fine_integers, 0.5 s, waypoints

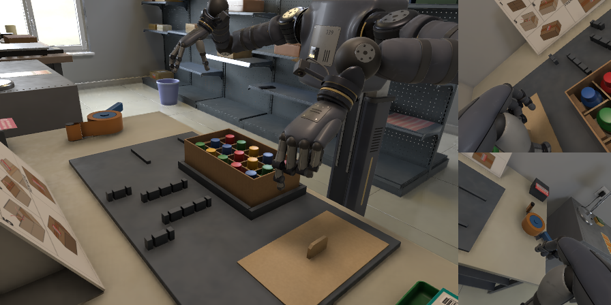R 472 -246 191, 0 0 -100, 100 0 0, 96, tips 15 -12 123, 21 106 124, 4 106 125, -13 107 122, -28 104 102. L 505 440 117, 0 0 -100, -97 -24 0, 38, tips 15 -10 124, 15 -83 125, 6 -44 74, -10 -41 66, -22 -39 60. Base. Camera 824 847 386, -38 -83 -41, -91 41 3
47250,-24595,19094,-22207,-22210,3,9600,1494,-1202,12307,2111,10563,12425,395,10632,12533,-1254,10667,12163,-2813,10435,10223,50548,44009,11746,-24747,19311,-30,3826,1497,-1004,12419,1489,-8299,12511,624,-4360,7444,-965,-4064,6581,-2152,-3925,5969,0,0,0

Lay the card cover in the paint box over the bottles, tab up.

47242,-24626,19080,-22220,-22231,9,9600,1494,-1201,12307,2113,10563,12425,395,10631,12533,-1255,10666,12163,-2813,10435,10223,50649,51974,6935,-24879,19161,-28,3856,1458,-972,12424,1491,-8320,12511,612,-4349,7383,-973,-3996,6578,-2085,-3953,5881,-10,1,2
